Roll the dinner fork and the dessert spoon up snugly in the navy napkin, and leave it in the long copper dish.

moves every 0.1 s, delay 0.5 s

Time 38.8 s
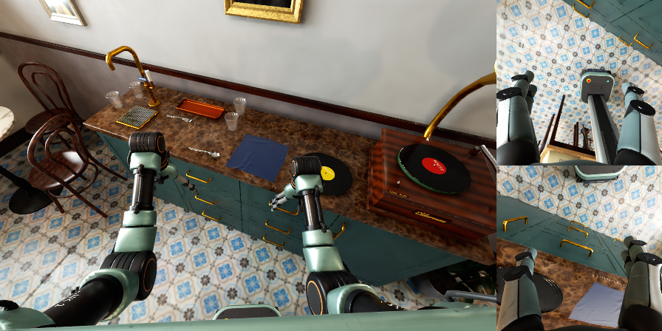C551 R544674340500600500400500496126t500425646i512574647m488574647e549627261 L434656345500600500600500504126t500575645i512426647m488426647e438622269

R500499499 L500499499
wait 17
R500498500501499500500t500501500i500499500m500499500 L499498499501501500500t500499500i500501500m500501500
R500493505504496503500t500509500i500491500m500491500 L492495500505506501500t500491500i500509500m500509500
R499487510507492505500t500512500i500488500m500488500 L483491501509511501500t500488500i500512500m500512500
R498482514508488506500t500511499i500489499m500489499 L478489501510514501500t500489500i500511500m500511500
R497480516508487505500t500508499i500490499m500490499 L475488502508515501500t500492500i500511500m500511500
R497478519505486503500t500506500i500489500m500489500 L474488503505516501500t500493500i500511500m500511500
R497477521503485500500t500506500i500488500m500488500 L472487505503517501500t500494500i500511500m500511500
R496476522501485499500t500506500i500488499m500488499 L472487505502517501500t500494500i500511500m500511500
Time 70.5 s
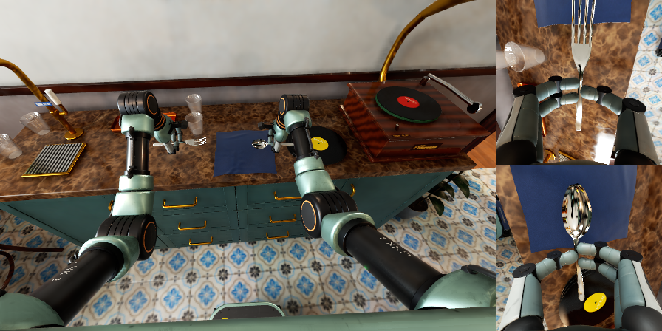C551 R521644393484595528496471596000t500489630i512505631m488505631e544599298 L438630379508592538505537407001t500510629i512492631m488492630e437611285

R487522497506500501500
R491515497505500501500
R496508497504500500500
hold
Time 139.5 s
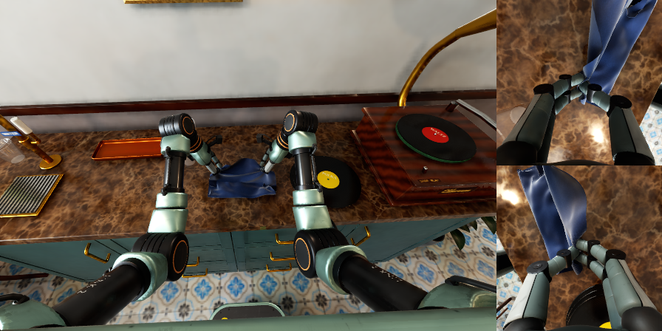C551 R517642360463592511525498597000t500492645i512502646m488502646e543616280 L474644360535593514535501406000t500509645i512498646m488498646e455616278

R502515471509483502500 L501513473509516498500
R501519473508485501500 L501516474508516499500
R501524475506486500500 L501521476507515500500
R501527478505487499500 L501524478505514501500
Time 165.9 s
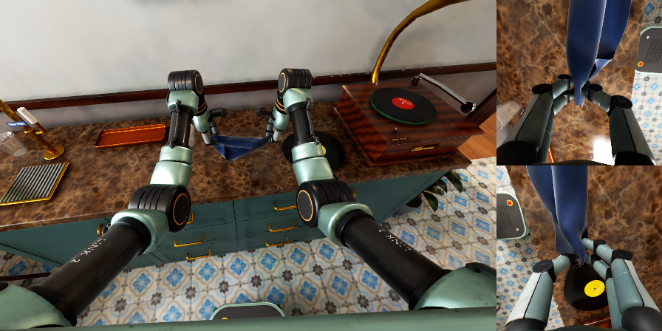C551 R523627382484598513496486599000t500496646i512510647m488508648e544597300 L470627380515598514504513401000t500510645i512497646m488496646e457596296

B504510501
B504510501
B504510502
B504510502
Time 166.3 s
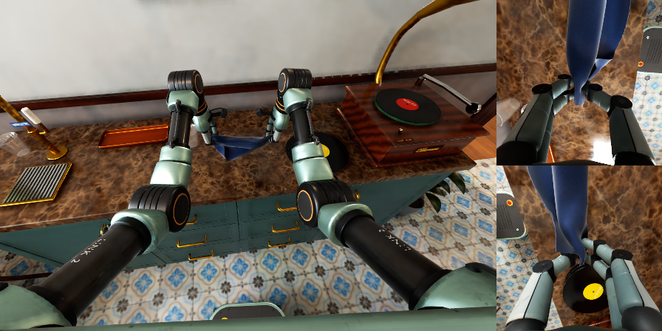C551 R523627382484598513496486599000t500496646i512510647m488508648e544597300 L470627380515598514504514401000t500510645i512497646m488496646e457596296

B503509501
B503509501
B503508501
B503508501
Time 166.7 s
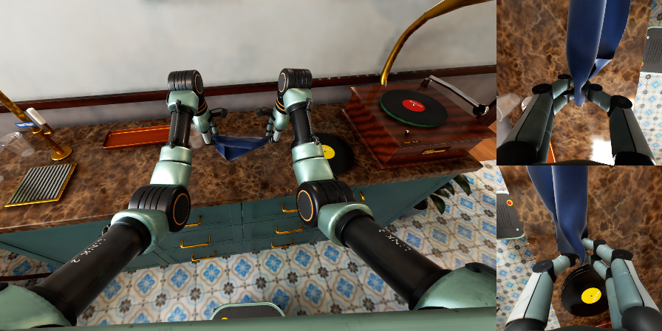C551 R523627382484598513496486599000t500496646i512510647m488508648e543597300 L470627380515598514504514401000t500510645i512497646m488496646e457596296

B502507501
B502506501
B502504501
B502503501
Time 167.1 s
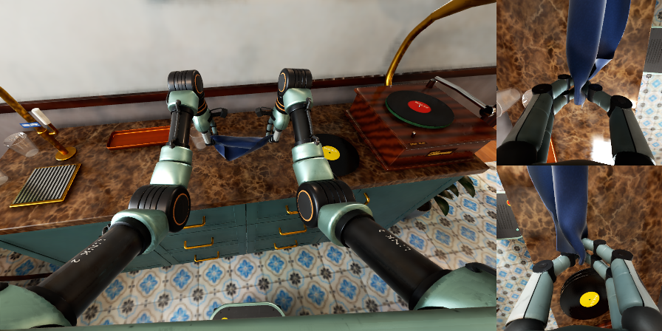C551 R523627382484598513496486599000t500496646i512510647m488508648e544597300 L470627380515598514504514401000t500510645i512497646m488496646e457597296

hold
hold
B500501500
B500502500
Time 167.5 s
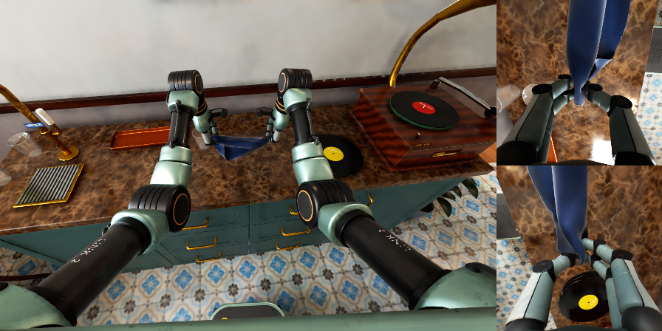C551 R523627382484598513496486599000t500496646i512510647m488508648e544597300 L470627380515598514504514401000t500510645i512497646m488496646e457597296

B501504500
B502505501
B503506501
B503507501
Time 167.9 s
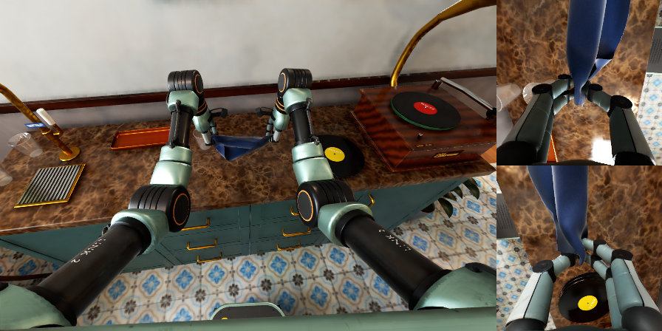C551 R523627382484598513496486599000t500496646i512510647m488508648e543597300 L470627380515598514504514401000t500510645i512497646m488496646e457596296

B503508501
B503509501
B503509501
B504510501
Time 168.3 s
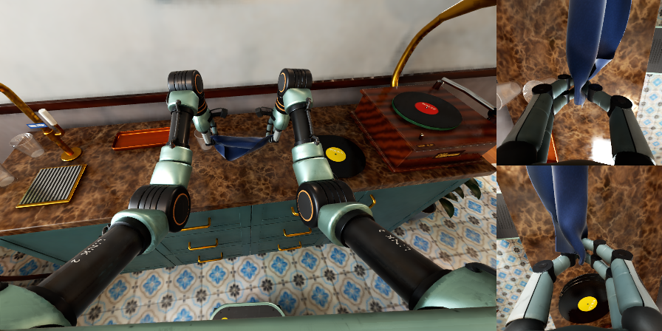C551 R523627382484598513496486599000t500496646i512510647m488508648e543597300 L470627380515598514504514401000t500510645i512497646m488496646e457597296

B504510502
B504510502
B503510502
B503510501
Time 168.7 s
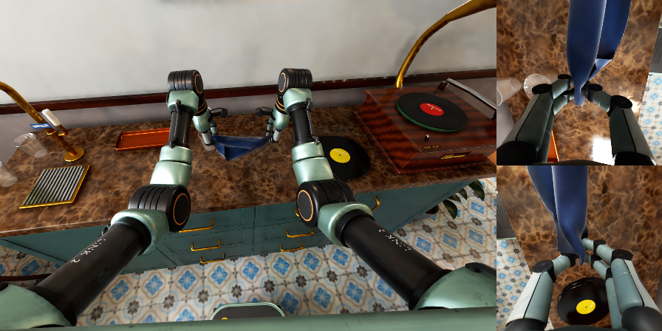C551 R523627382484598513496486599000t500496646i512510647m488508648e544597300 L470627380515598514504514401000t500510645i512497646m488496646e457596296

B503509501
B503508501
B503506501
B502505501
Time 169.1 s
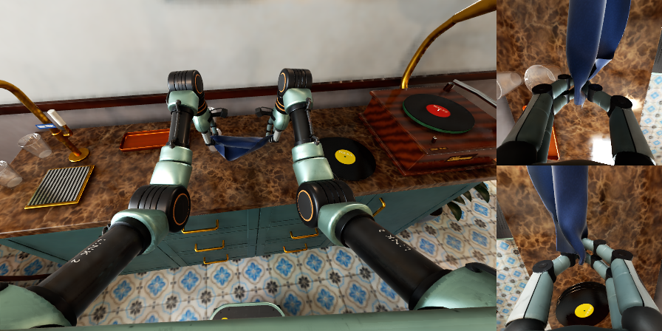C551 R523627382484598513496486599000t500496646i512510647m488508648e544597300 L470627380515598514504513401000t500510645i512497646m488496646e457596296

B502505501
hold
B501502500
hold
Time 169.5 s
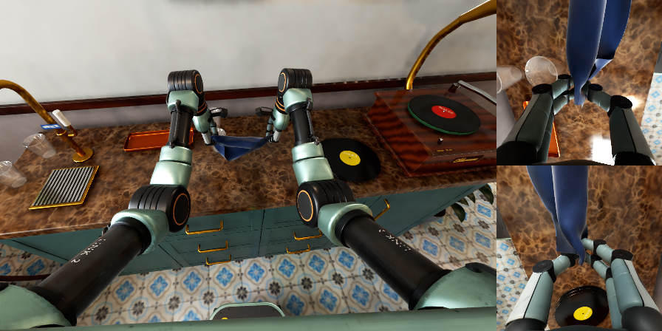C551 R523627382484598513496486599000t500496646i512510647m488508648e544597300 L470627380515598514504514401000t500510645i512497646m488496646e457597296

B500501500
B501502500
B502504501
B502506501
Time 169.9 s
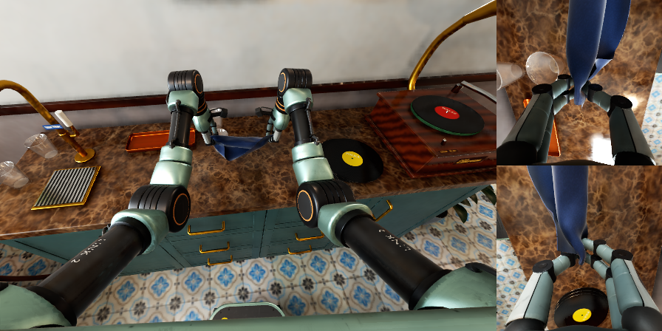C551 R523627382484598513496486599000t500496646i512510647m488508648e544597300 L470627380515598514504514401000t500510645i512497646m488496646e457597296

B502507501
B503508501
B503508501
B503509501
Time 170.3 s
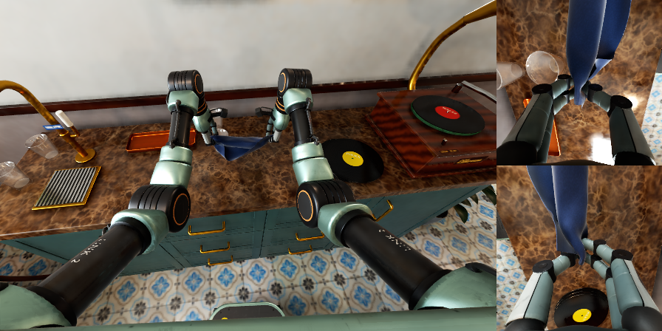C551 R523627382484598513496486599000t500496646i512510647m488508648e543597300 L470627380515598514504514401000t500510645i512497646m488496646e456597297

B504510502
B504510502
B504509501
B503509501
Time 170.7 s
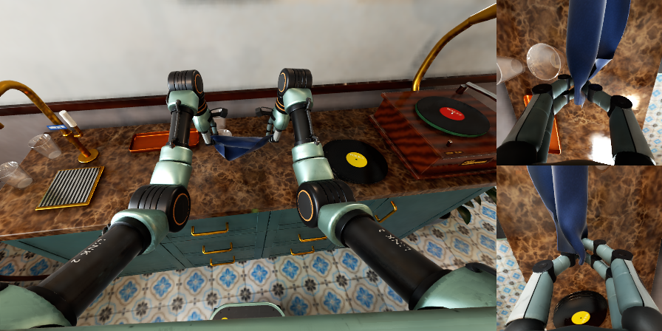C551 R523627382484598513496486599000t500496646i512510647m488508648e543597300 L470627380515598514504514401000t500510645i512497646m488496646e457596296

B503510502
B503509502
B503508501
B503506501
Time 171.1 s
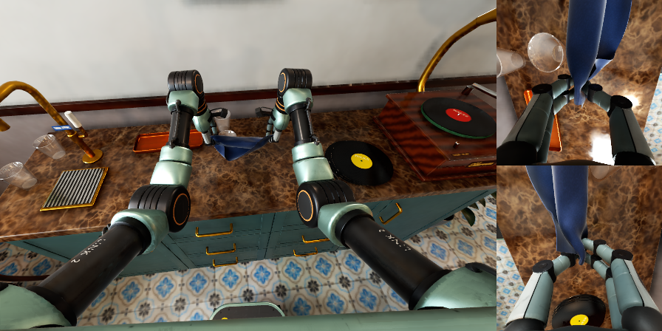C551 R523627382484598513496486599000t500496646i512510647m488508648e544597300 L470627380515598514504513401000t500510645i512497646m488496646e457596296

B502505501
B502504500
B501503500
hold
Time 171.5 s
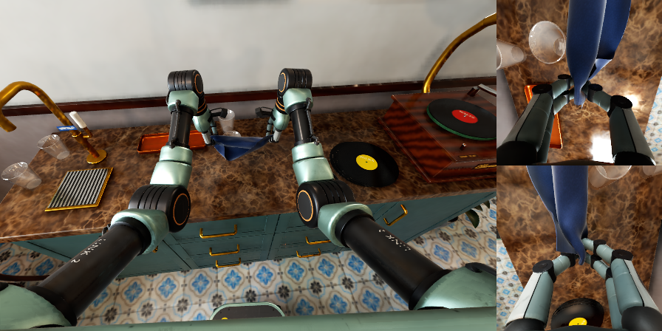C551 R523626382484598513496486599000t500496646i512510647m488508648e544597300 L470627380515598514504514401000t500510645i512497646m488496646e457597296

B500501500
B501502500
B501503501
B502504501
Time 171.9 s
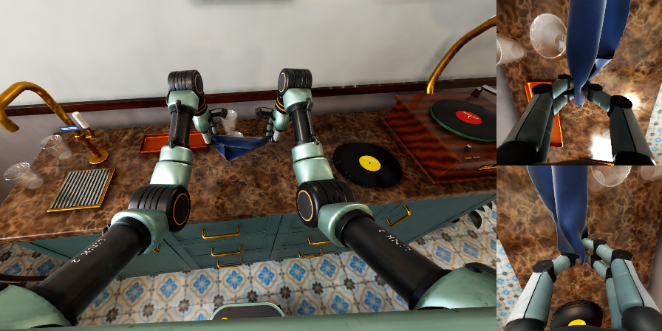C551 R523627382484598513496486599000t500496646i512510647m488508648e543597300 L470627380515598514504514401000t500510645i512497646m488496646e457596296

B502506501
B503507501
B503508501
B503509501
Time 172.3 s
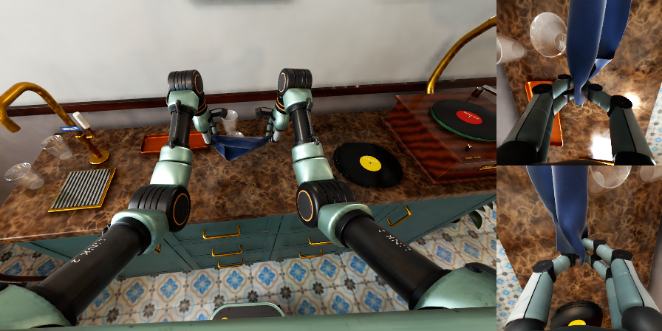C551 R523627382484598513496486599000t500496646i512510647m488508648e543597300 L470627380515598514504514401000t500510645i512497646m488496646e457597296

B503510501
B504510501
B504510502
B504510502
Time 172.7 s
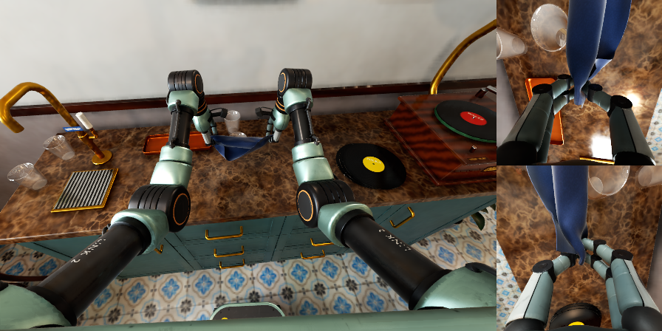C551 R523627382484598513496486599000t500496646i512510647m488508648e544597300 L470627380515598514504514401000t500510645i512497646m488496646e457596296

B503509501
B503509501
B503509501
B503508501
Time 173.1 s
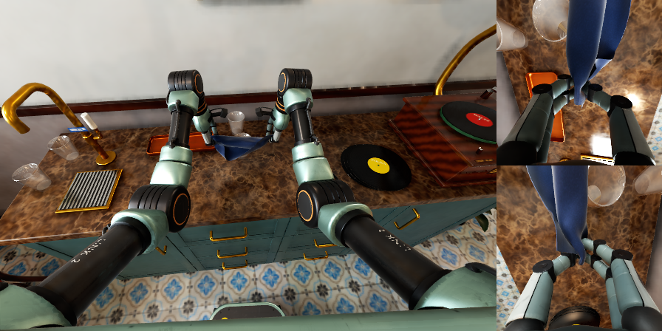C551 R523626382484598513496486599000t500496646i512510647m488508648e544597300 L470627380515598514504514401000t500510645i512497646m488496646e457597296

B503507501
B502505501
B502504501
B501503501
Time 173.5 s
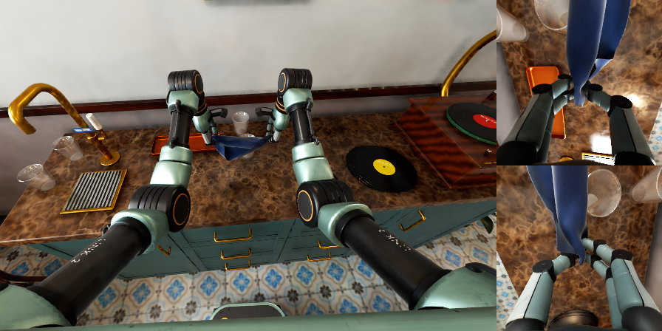C551 R523627382484598513496486599000t500496646i512510647m488507648e544597300 L470627380515598514504514401000t500510645i512497646m488496646e457597296

hold
hold
B501501500
B501503500
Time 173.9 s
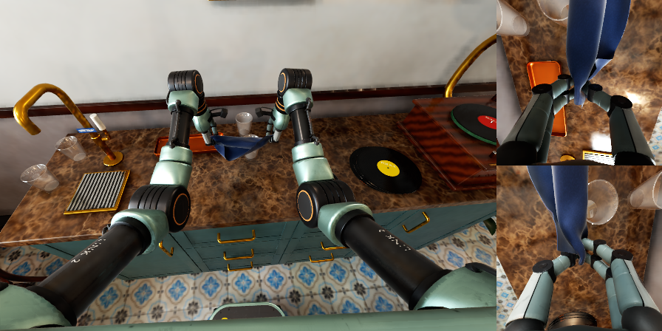C551 R523627382484598513496486599000t500496646i512510647m488507648e544597300 L470627380515598514504513401000t500510645i512497646m488496646e457596296

B502505500
B502506501
B503507501
B503508501
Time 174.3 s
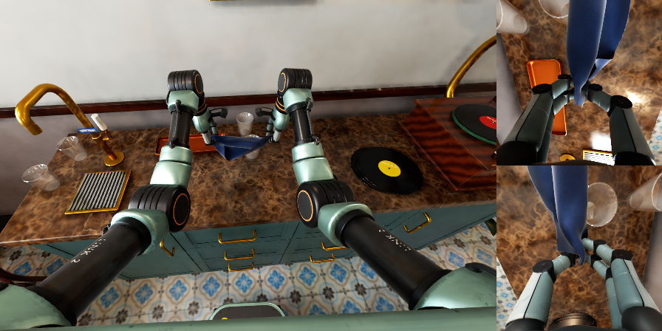C551 R523627382484598513496486599000t500496646i512510647m488507648e543597300 L470627380515598514504514401000t500510645i512497646m488496646e457597296

B503509501
B503509502
B504510502
B504510502
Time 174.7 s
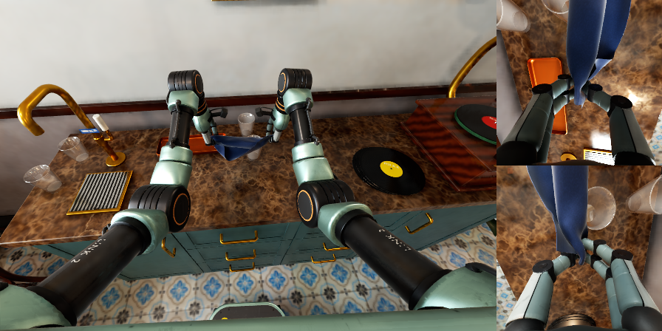C551 R523627382484598513496486599000t500496646i512510647m488507648e544597300 L470627380515598514504513401000t500510645i512497646m488496646e457596296

B504510501
B503509501
B503509501
B503509501
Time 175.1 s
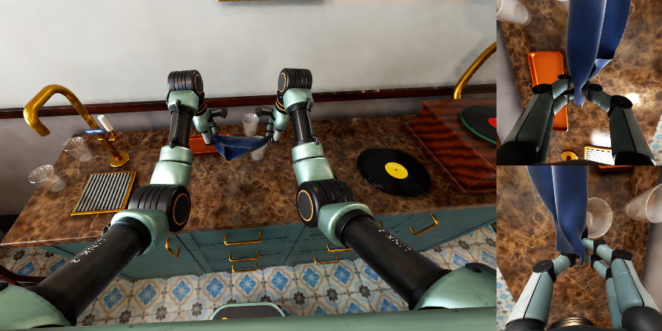C551 R523627382484598513496486599000t500496646i512510647m488507648e544597300 L470627380515598514504514401000t500510645i512497646m488496646e457596296

B503508501
B503507501
B502505501
B502504501
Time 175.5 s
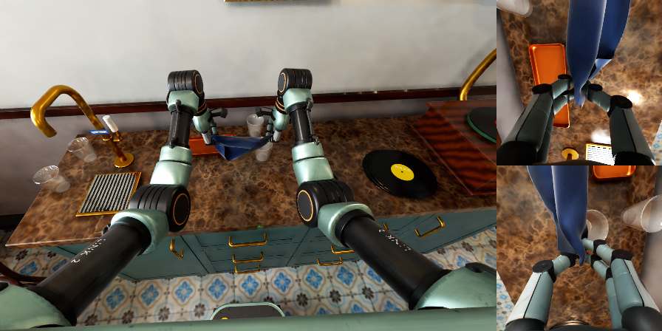C551 R523627382484598513496486599000t500496646i512510647m488507648e544597299 L470627380515598514504513401000t500510645i512497646m488496646e458596296

B501503501
hold
hold
B501501500
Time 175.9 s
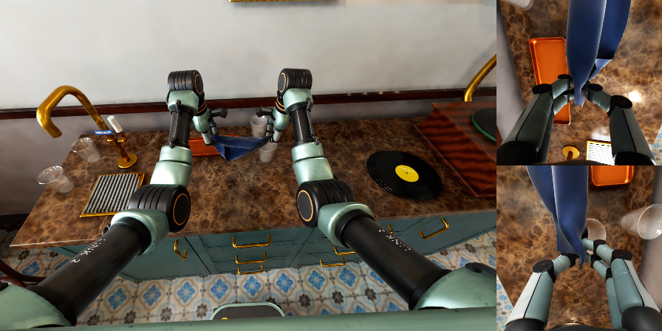C551 R523627382484598513496486599000t500496646i512510647m488507648e544597300 L470627380515598514504513401000t500510645i512497646m488496646e457596296

B501503500
B502505501
B502506501
B503507501
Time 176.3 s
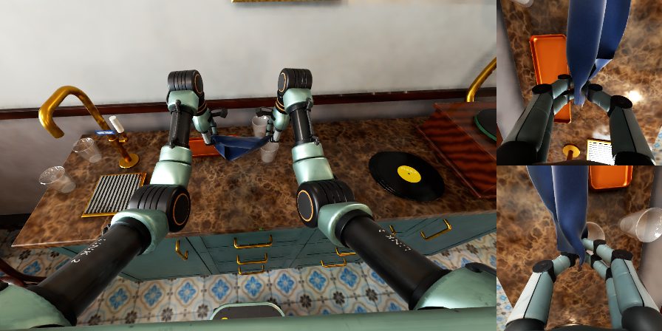C551 R523627382484598513496486599000t500496646i512510647m488507648e543597300 L470627380515598514504514401000t500510645i512497646m488496646e457597296

B503508501
B503509501
B503509501
B504510502
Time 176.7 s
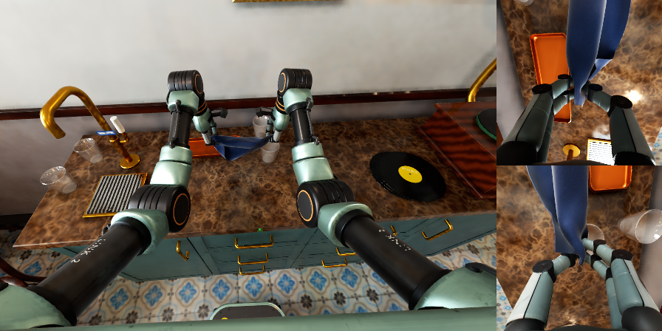C551 R523627382484598513496486599000t500496646i512510647m488507648e543597300 L470627380515598514504514401000t500510645i512497646m488496646e457596296

B504510502
B504510501
B503509501
B503509501
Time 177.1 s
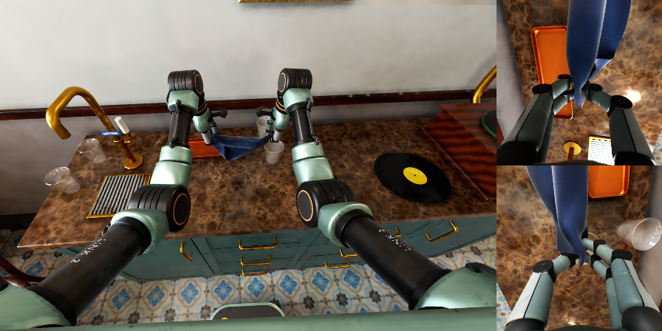C551 R523627382484598513496486599000t500496646i512510647m488507648e544597300 L470627380515598514504514401000t500510645i512497646m488496646e457596296

B503508502
B503508501
B503507501
B502505501
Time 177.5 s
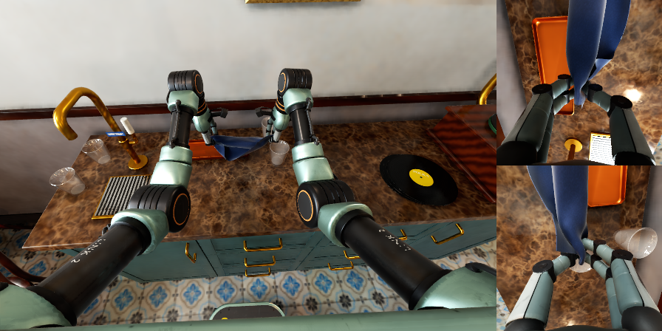C551 R523627382484598513496486599000t500496646i512510647m488507648e543597300 L470627380515598514504513401000t500510645i512497646m488496646e457596296

B501503501
B501502500
B500500500
hold
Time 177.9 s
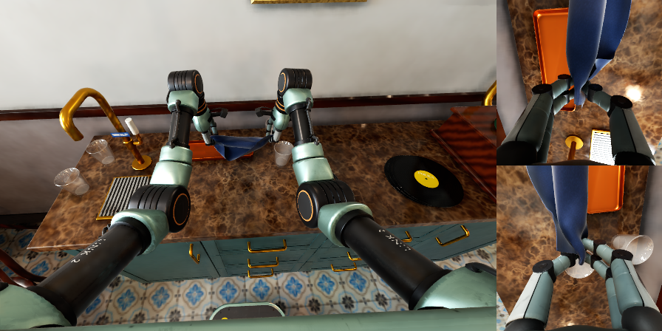C551 R523627382484598513496486599000t500496646i512510647m488507648e544597300 L470627380515598514504514401000t500510645i512497646m488496646e457597296

hold
hold
hold
hold
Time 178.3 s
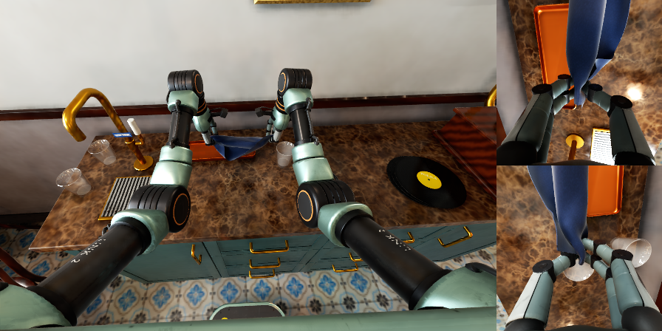C551 R523626382484598513496486599000t500496646i512510647m488507648e543597300 L470627380515598514504514401000t500510645i512497646m488496646e457597296

hold
hold
hold
hold
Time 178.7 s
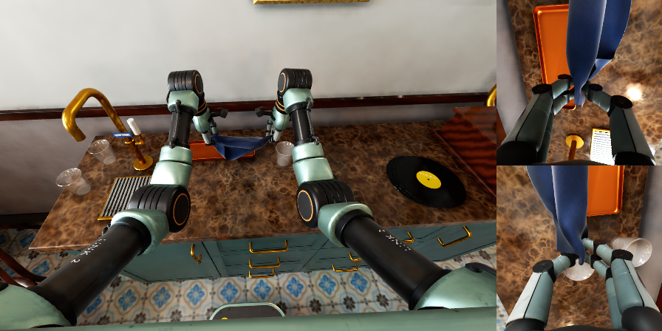C551 R523627382484598513496486599000t500496646i512510647m488507648e543597300 L470627380515598514504514401000t500510645i512497646m488496646e457596296

hold
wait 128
B501501500
B501503501
B502505501
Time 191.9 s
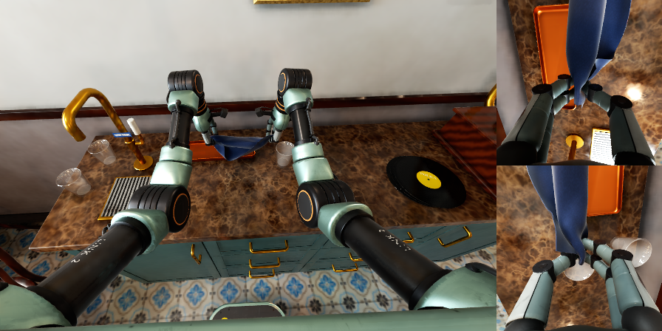C551 R523627382484598513496486599000t500496646i512510647m488507648e543597300 L470627380515598514504514401000t500510645i512497646m488496646e457596296

B502505501
B503506501
B503507501
B504509501
B504509502
B504509502
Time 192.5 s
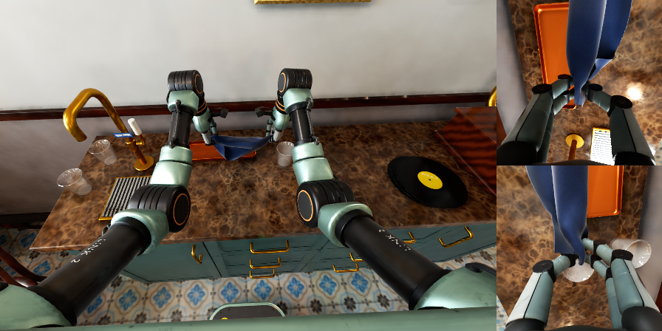C551 R523627382484598513496486599000t500496646i512510647m488507648e543597300 L470627380515598514504514401000t500510645i512497646m488496646e456596296

B504509502
B504510502
B504510502
B504510501
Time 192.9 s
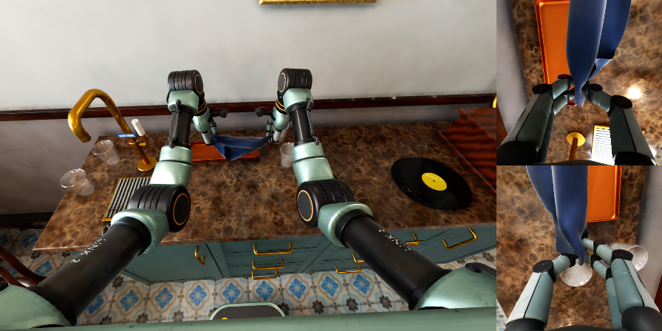C551 R523627382484598513496486599000t500496646i512510647m488507648e543597300 L470627380515598514504514401000t500510645i512497646m488496646e456596296

B504509501
B503509502
B503508502
B503507501
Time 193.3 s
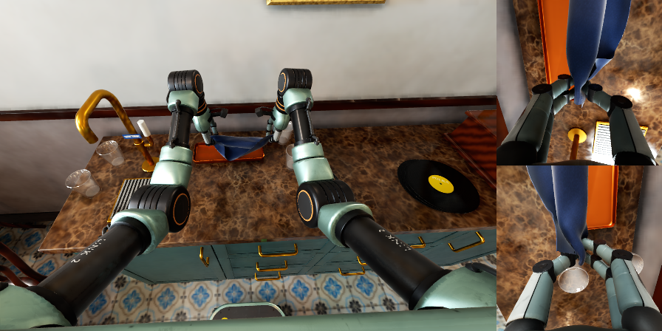C551 R523627382484598513496486599000t500496646i512510647m488507648e543597300 L470627380515598514504514401000t500510645i512497646m488496646e457596296

B503506501
B502505501
B502504501
hold
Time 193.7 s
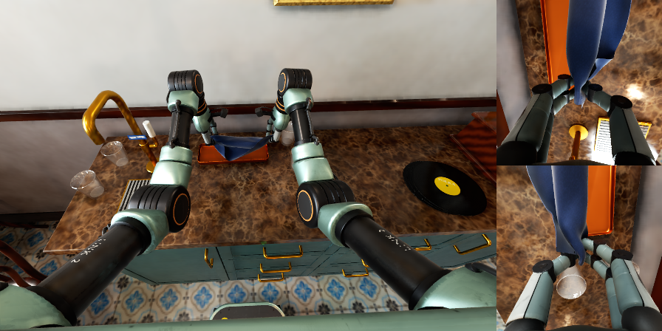C551 R523627382484598513496486599000t500496646i512510647m488507648e543597300 L470627380515598514504514401000t500510645i512497646m488496646e457596296

hold
B500501500
B501504500
B503506501
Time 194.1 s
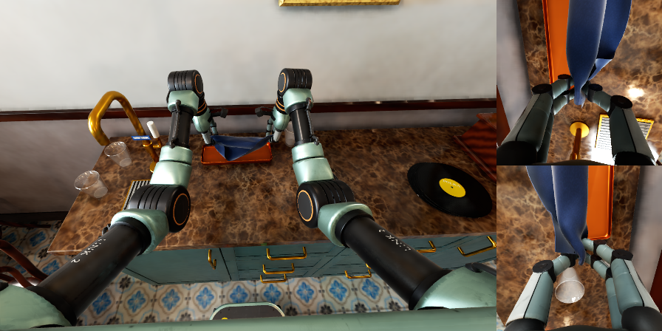C551 R523627382484598513496486599000t500496646i512510647m488507648e543597300 L470627380515598514504514401000t500510645i512497646m488496646e457597296

B503508501
B503507502
B503506501
hold
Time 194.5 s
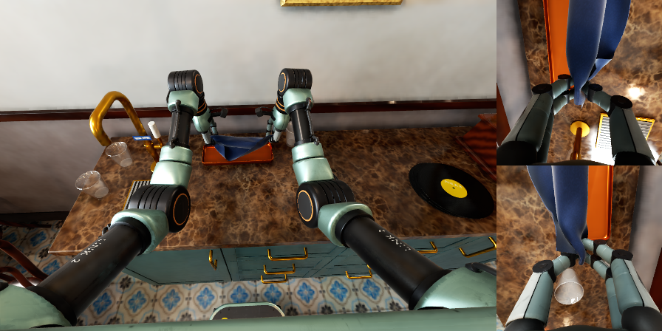C551 R523627382484598513496486599000t500496646i512510647m488507648e543597300 L470627380515598514504514401000t500510645i512497646m488496646e457597296

hold
hold
hold
hold
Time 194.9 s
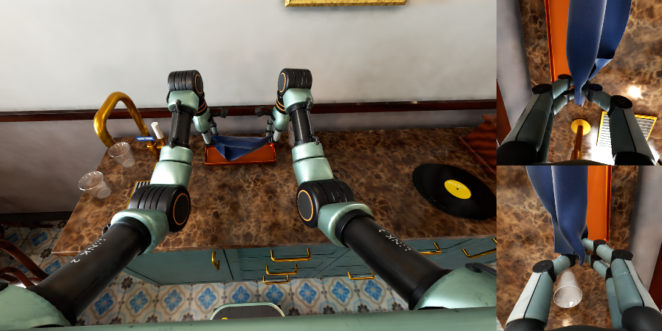C551 R523627382484598513496486599000t500496646i512510647m488507648e544597300 L470627380515598514504513401000t500510645i512497646m488496646e457596296

hold
hold
hold
hold
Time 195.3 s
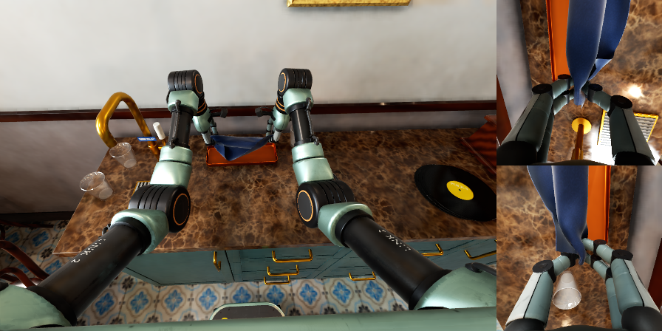C551 R523627382484598513496486599000t500496646i512510647m488507648e543597300 L470627380515598514504514401000t500510645i512497646m488496646e457597296

hold
hold
hold
hold
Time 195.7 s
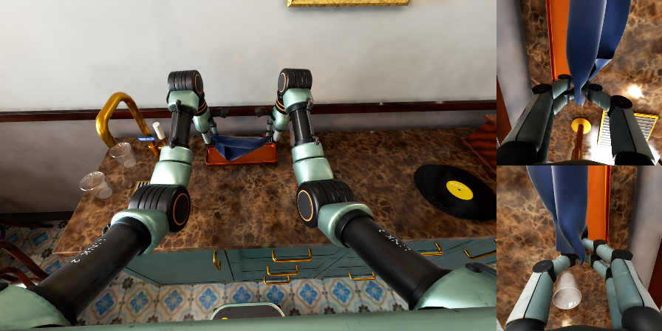C551 R523627382484598513496486599000t500496646i512510647m488507648e543597300 L470627380515598514504513401000t500510645i512497646m488496646e457596296

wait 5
R499501511508500500500 L499501511508500500500
R498503523516500501500 L498502523516500501500
R498503528519500501500 L498503528519500501500
R498503530520500501500 L498503529520500501500
R498503530520500501500 L498503530520500500500
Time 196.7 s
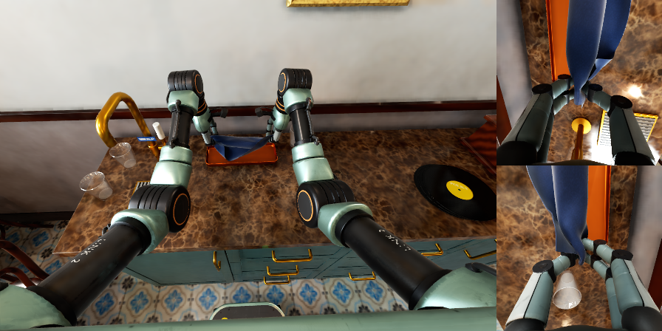C551 R523627382484598513496486599000t500496646i512510647m488507648e543597300 L470627380515598514504514401000t500510645i512497646m488496646e457596296

R498505529519500501500 L498504529520500500500
R498505530520500501500 L498505529520499501500
R499507529520500501500 L498507529520499501500
R499512527520500501500 L498511527520500501500
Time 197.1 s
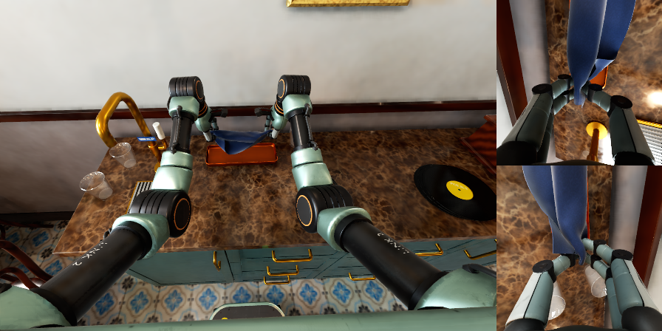C551 R522628393483593534496465594000t500496646i512510647m488507648e543599298 L470628390514593534504534406000t500510645i512497647m488496646e457599295

R499518526520500500500 L498518525520500500500
R499527519516500500500 L499527519516500500500
R500531512512500501500 L499531513512500500500
R500529505508500501500 L500530505508500500500
